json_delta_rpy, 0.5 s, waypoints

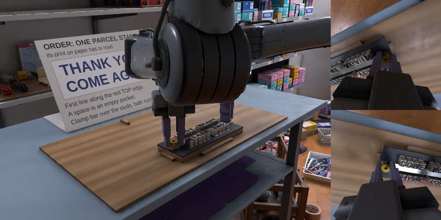R 227 -117 854, 0 0 -100, -36 93 0, 22. L 231 97 853, 0 0 -100, 58 82 0, 22. Base. Camera -245 574 1177, 68 -65 -34, -70 -72 -3

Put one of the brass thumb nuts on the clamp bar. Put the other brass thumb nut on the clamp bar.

{"right": {"position": {"x": -1.1, "y": 1.0, "z": -0.9}, "rotation": {"roll": 0.0, "pitch": 0.0, "yaw": -5.6}, "grip": 0.39}, "left": {"position": {"x": 0.9, "y": -0.2, "z": -0.1}, "rotation": {"roll": 0.0, "pitch": 0.0, "yaw": -5.5}, "grip": 0.39}, "base": {"forward": 0.2, "left": 0.3, "turn_left": 0.0}}
